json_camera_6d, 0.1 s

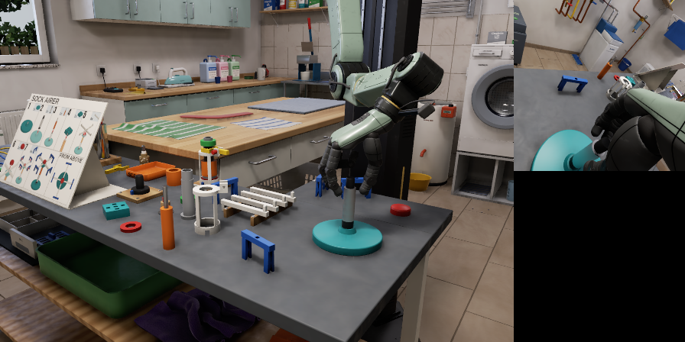R 197 33 865, 0 96 28, -100 -2 6, 37, tips 19 28 148, 31 84 149, 8 84 150, -14 48 80. Base. Camera 402, 0 -96 -28
{"arm": {"position": [0.197, 0.033, 0.865], "rotation": [-0.060, 0.280, -0.958, -0.998, -0.016, 0.058], "gripper": 0.037, "thumb": [0.019, 0.028, 0.148], "index": [0.031, 0.084, 0.149], "middle": [0.008, 0.084, 0.150], "ring": [-0.014, 0.048, 0.080]}, "base": [0.000, 0.000, 0.000]}

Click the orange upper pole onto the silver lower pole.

{"arm": {"position": [0.196, 0.008, 0.857], "rotation": [-0.042, 0.280, -0.959, -0.999, -0.011, 0.041], "gripper": 0.039, "thumb": [0.019, 0.027, 0.148], "index": [0.031, 0.086, 0.149], "middle": [0.008, 0.086, 0.149], "ring": [-0.014, 0.048, 0.080]}, "base": [0.000, 0.000, 0.000]}
